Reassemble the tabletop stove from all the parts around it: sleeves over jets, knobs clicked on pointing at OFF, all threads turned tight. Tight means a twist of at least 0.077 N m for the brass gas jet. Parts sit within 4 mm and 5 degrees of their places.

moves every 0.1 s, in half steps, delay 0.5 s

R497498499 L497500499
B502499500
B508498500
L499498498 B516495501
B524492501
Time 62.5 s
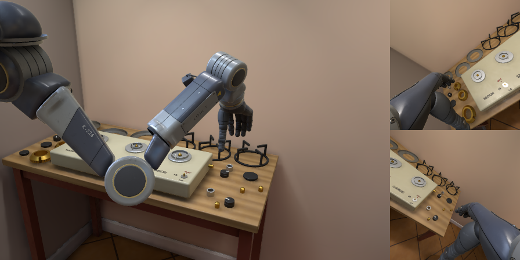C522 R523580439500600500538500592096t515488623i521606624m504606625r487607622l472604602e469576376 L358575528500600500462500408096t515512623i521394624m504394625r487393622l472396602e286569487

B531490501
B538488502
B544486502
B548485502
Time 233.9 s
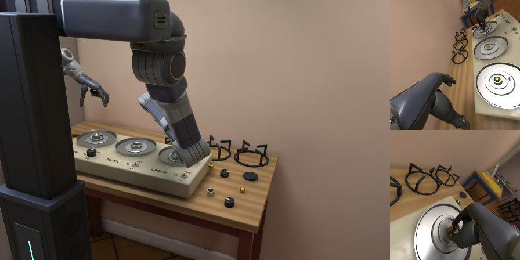C522 R487630523500600500600500507004t516534624i516560625m507545563r490543555l478542551e498596455 L383605590500600500401500485094t515507624i524399625m506399626r490460566l479461559e328540519

R500500496501410502500t499496500i499504500m500499505r500499502l500499501
R500500496501418502500i499503500m500500506r500498506l501498505
R499498498500422500500i499502500m500500506r500498504l500498504
R500498500502422499500m500500502r500498507l501498504e497502441
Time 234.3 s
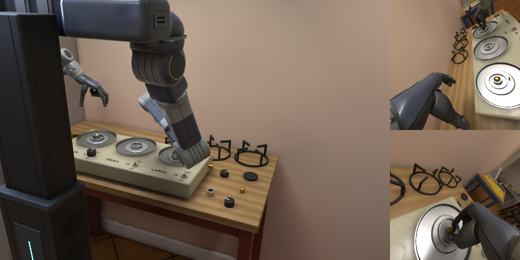C522 R487629523500600500599500515007t516531624i516561626m507545563r490543555l478542551e499596453 L383605590500600500401500485094t515507624i524399625m506399626r490460566l479461559e328540519

R502498499502422499500m499500502l501498503
R506500498500416500500m499500502r500499505l501499503e568476471
R505500496500406500500r500500502
R505500496500400500500m500500502r500500502
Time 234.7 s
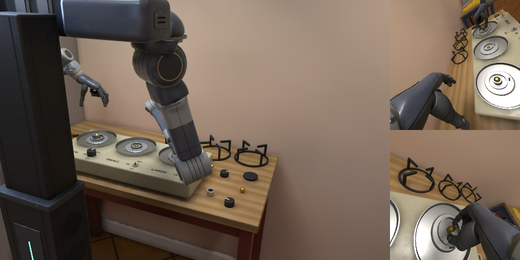C522 R487630523499600499572501569013t515527624i516566626m507544567r490542558l478540552e499600435 L383605589500600500401500485094t515507624i524399625m506399626r490460566l479461559e328541519

R505500496498400501500m500500502l500501501
R506498498499400503500m500500502
R504498499501398502500m500500502l500501501
R504496500501396502500
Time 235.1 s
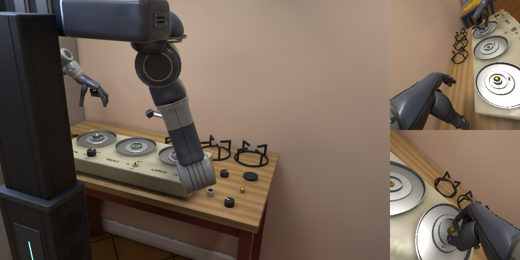C522 R487629523500600500520500598014t515526624i515567626m506544570r490540564l479538557e505599425 L383605590500600500401500485094t515507624i524399625m506399626r490460566l479461559e328541519

R503494501501396502500
R499494503501396502500
R498496501501394502500
R499498498501394502500
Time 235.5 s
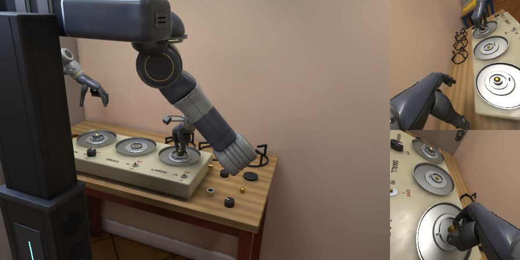C522 R487630522501600499448501585014t515526624i515567626m506544573r490540566l479539559e529583429 L383605590500600500401500485094t515507624i524399625m506399626r490460566l479461559e328541519

R499498498501396502500
R499498498500396500500e464450606
R499498498500396500500
R502498499502396499500e450456588
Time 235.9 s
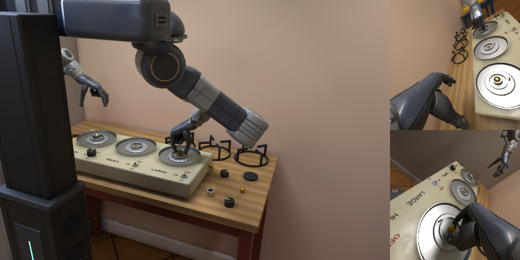C522 R488630523501600500403501525014t515526624i515567626m506544574r490540566l478539559e536572447 L383605590500600500401500485094t515507624i524399625m506399626r490460566l479461559e328541519

R499500498500396500500
R501498497500420500500
R500498496500462500500
hold
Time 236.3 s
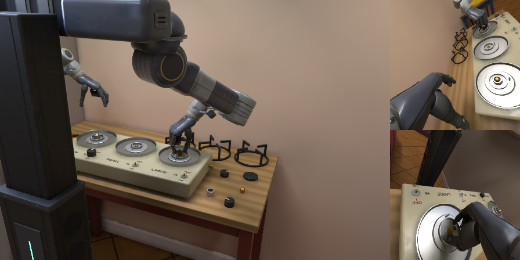C522 R487630523500600500409500458014t515526624i515567626m506544574r490540566l478539559e531564469 L383605590500600500401500485094t515507624i524399625m506399626r490460566l479461559e328540519

hold
hold
R500500500500504500500t500505500i500494500
R500500500502508499500
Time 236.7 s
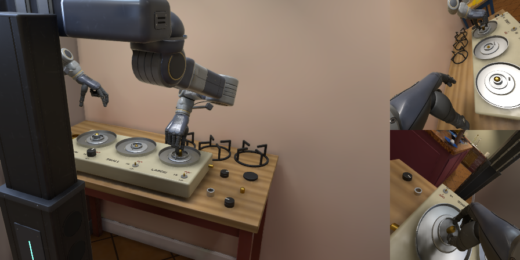C522 R487629523500600500469500405014t515526624i515567626m506544574r490540566l478539559e521557484 L383605590500600500401500485094t515507624i524399625m506399626r490460566l479461559e328541519

R501500497502510499500t500505500i500494500
R501498497500510500500t500505500i501494500
R501498497500516500500t500504500i500499500
R501500497500530500500t500505500e512502487
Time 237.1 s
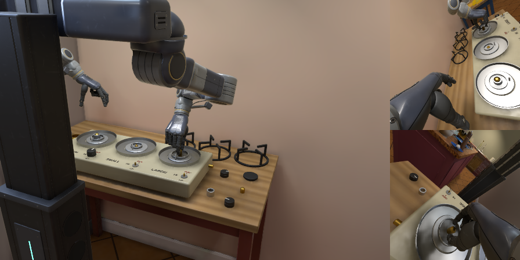C522 R487629523500600500473500404014t515526624i515567626m506544574r490540566l478539559e521557484 L383605589500600500401500485094t515507624i524399625m506399626r490460566l479461559e328541519

R501500497500562500500t500506498i501490497r500500499
R501500497501592502500t502513495i503482494m500500497r500500497l500500498e547526439
R500500496503606501500t502518493i504477491l501500497
R503500497502610499500m500500497r500500497e549536406
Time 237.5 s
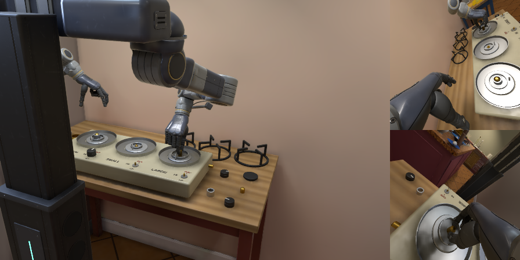C522 R487629523500600500466500406006t515532625i515562626m506544574r490540566l478539559e521557483 L383605590500600500401500485094t515507624i524399625m506399626r490460566l479461559e328541519

R503498497500610500500i504480492m500500497r500500497l501501497
R503500497500610500500m500500497r500500497e530536394
R504500499500610500500m500500497r500500497l500500498
R503500497502608499500t504518494m500500497r500500497l500500498
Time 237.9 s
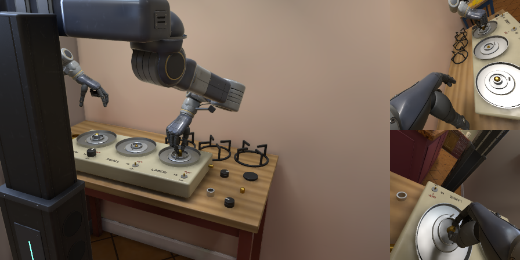C522 R487629523500600500429500429004t515533624i515560626m506544573r490540565l478539559e528561476 L383606590500600500401500485094t515507624i524399625m506399626r490460566l479461559e328541519

R503500497502602499500e501528414
R503500497500598500500t506518494i500480492m500500497r500501497l500501498
R501500497499592498500
R501500497501590497500m500500497l500501498e448558454
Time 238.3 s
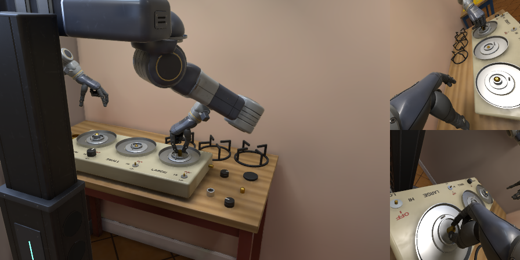C522 R487630523501600500400501493003t514534624i517560626m506544570r490540562l479540555e537569454 L383605590500600500401500485094t515507624i524399625m506399626r490460566l479461559e328540519

R501500497501594497500
R501500497500598500500m500501498r499501499l500501499
R503498497500600500500
R504498499499602498500
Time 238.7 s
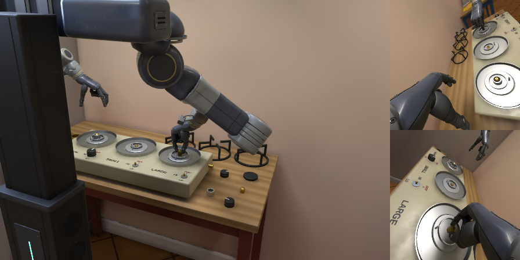C522 R487630523500600499431500573003t513534624i518560626m506544566r490540559l479540553e537575435 L383605589500600500401500485094t515507624i524399625m506399626r490460566l479461559e328541519

R504498499499596498500t506519493r500502499e403544533
R500500496499588498500i503482493e449518552
R500500496499584498500
R497500497499584498500t510519493e499490586
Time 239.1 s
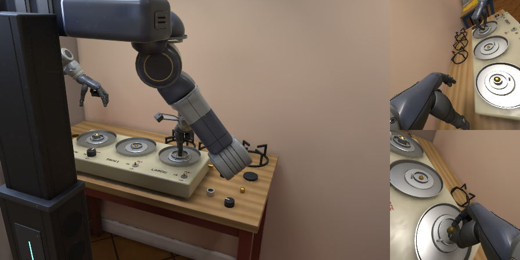C522 R487630523499600499494501600003t515534624i516560626m506544563r490541557l478541551e521590426 L383605590500600500401500485094t515507624i524399625m506399626r490460566l479461559e328541519

R496500500499586498500
R494498502499578498500
R493496505500566500500
R494496507500544500500
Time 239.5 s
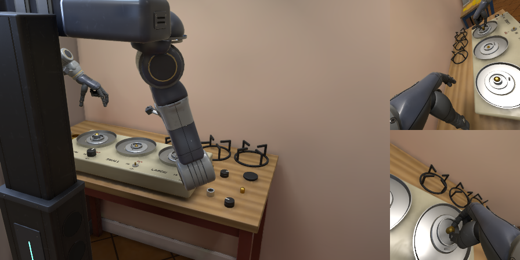C522 R488629523499600500561501580003t512533624i516558625m506545563r490543556l478542551e501600432 L383605590500600500401500485094t515507624i524399625m506399626r490460566l479461559e328541519

R495496508t512516494i502486494
R495496510503502501500t506515495i503483493
hold
R500500500500500500500
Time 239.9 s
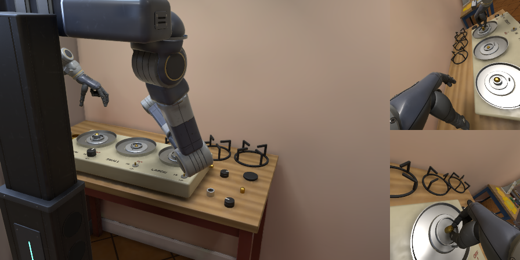C522 R488630522500600500593500535000t512535623i516556625m506545563r490543556l478542551e500598448 L383605589500600500401500485094t515507624i524399625m506399626r490460566l479461559e328541519

hold
hold
hold
hold
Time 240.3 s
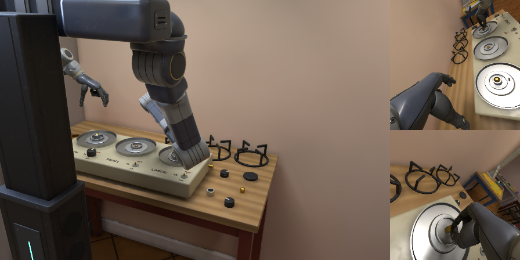C522 R488630522500600499600500509000t511537623i516556625m506545563r490543556l478542551e498597453 L383605589500600500401500485094t515507624i524399625m506399626r490460566l479461559e328541519

hold
R499500498500500500500i503486494
hold
hold
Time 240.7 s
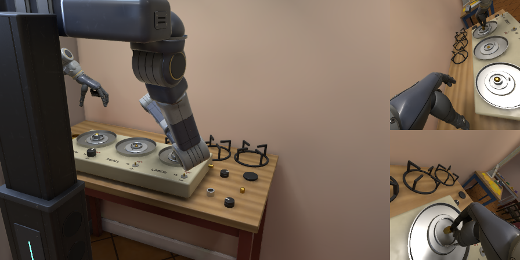C522 R489630521500600499600500508000t510547620i517552624m506545563r490543556l478542551e498597453 L383605590500600500401500485094t515507624i524399625m506399626r490460566l479461559e328541519

Ri500488494
R494498502t503503498i500489495
hold
R499500498500500500500
Ri497491495
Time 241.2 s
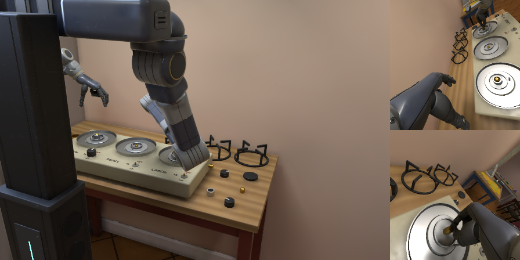C522 R489630521501600499600499507000t511546620i520551624m506545563r490543556l478542551e498597452 L383605590500600500401500485094t515507624i524399625m506399626r490460566l479461559e328541519

R496498500i497492496
hold
Rt502502498
hold
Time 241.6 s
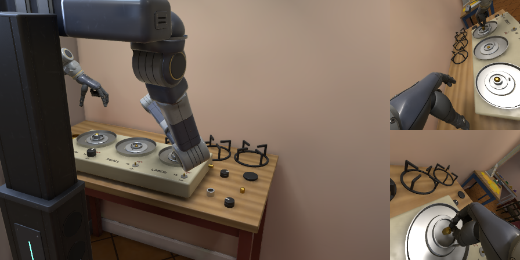C522 R490630521501600499600499506000t513548619i523550624m506545563r490543556l478542551e498597452 L383605589500600500401500485094t515507624i524399625m506399626r490460566l479461559e328541519

R493498503501496502500t502501499i498493497
R485496512501490502500t501493502i497500500m500499504r500500503l500499501
R480494516501484502500t501482505i496512503m500500507r500496505l501498506
R482494514501482502500t501477505i496518503m500499510r500499507l501498505
R486498508499470503500t504474507i497518502m500499508r500499504
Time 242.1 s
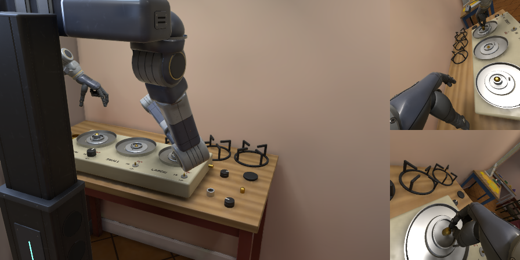C522 R490630520501600500600499505000t513548618i523549623m506545563r490543556l478542551e498597452 L383605590500600500401500485094t515507624i524399625m506399626r490460566l479461559e328541519

R491504505499440503500t507475506i498510500r500500502l500500502
R498504501498418501500t505490503i498502500r500500502e508518420
R500498496500412500500t501501500i498499499l500500502
R502498495500414500500t499505500i498498500r500500502e479516412
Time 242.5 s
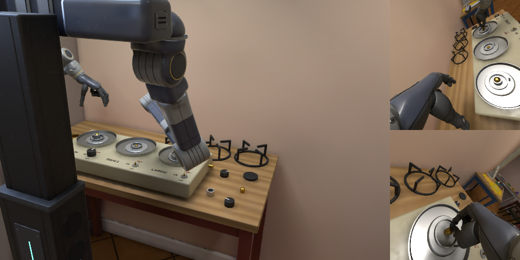C522 R489629522501600500599499511000t510546617i520556625m506544568r490541559l478540554e498597453 L383605589500600500401500485094t515507624i524399625m506399626r490460566l479461559e328541519

R501498497501418502500t499506499i499499499r500500502l500500502e474512426
R500498500503422501500t499503500i499499500e492504445
R502498499502418499500t500502500r500499501e539488463
R506500498502414499500i499500500l501499501
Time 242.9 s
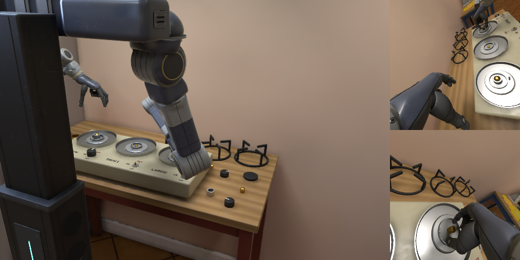C522 R487630523500600499584501554022t516520625i517569626m506543574r490541563l478540557e499599443 L382606590500600499401500485094t515507624i524399625m506399626r490460566l479461559e328541519

R507500495500438500500
R507500495500474500500
hold
hold
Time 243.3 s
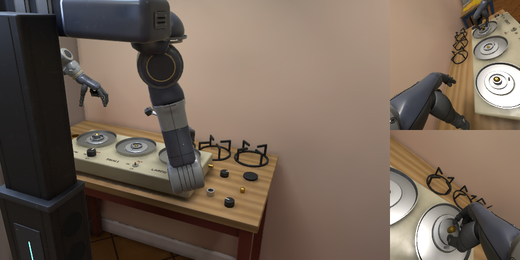C522 R487629523499600499544501590015t515525624i516568626m506543574r490541565l478540559e495602427 L383605589500600500401500485094t515507624i524399625m506399626r490460566l479461559e328541519

R499500496i500497500
R500500496500504500500t500504500i500494500
R501500497501506502500
R501500497501506502500t500504500i500494500
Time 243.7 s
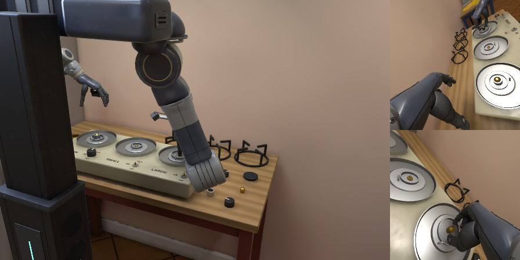C522 R487629523500600500502500600014t515526624i515568626m506543574r490540566l479539560e508597424 L383605590500600500401500485094t515507624i524399625m506399626r490460566l479461559e328541519

R501500497500510500500t500504500i501494500
R500498496500520500500
R500498496500542500500t500503500i500499499
R501500497500562500500t500499500i500497499e429522517
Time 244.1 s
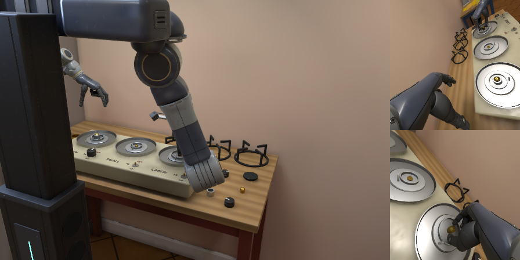C522 R487629523500600500503500600011t515528624i515564626m506543574r490540566l479539560e508597424 L383605590500600500401500485094t515507624i524399625m506399626r490460566l479461559e328541519

R500500496499570498500t501508498i502487496m500500499r500500499l500501499e451514529
R500500496499570498500t502517494i504478492m500500497r500500497l500500497e491502542
R502502495500572500500t503523491i505471488l501500497
R502500495500576500500m500500497r500500497l501500497
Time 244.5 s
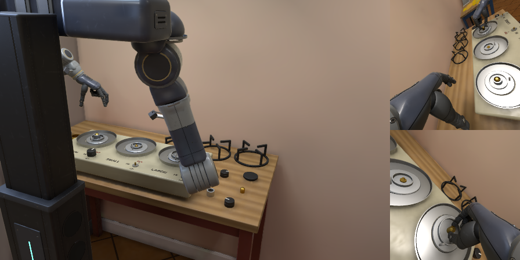C522 R487629523499600500516500599006t515532624i516561627m506543574r490540566l479539560e504599424 L383605590500600500401500485094t515507624i524399625m506399626r490460566l479461559e328541519

R500500496500574500500i503473488m500500497r500500497l501501497
R500498496500546500500t506522492m500500497
R500500494498516501500t509522492i503475489m500500497r500500497l500500498
Rt511522492m500500497r500500497l500500498
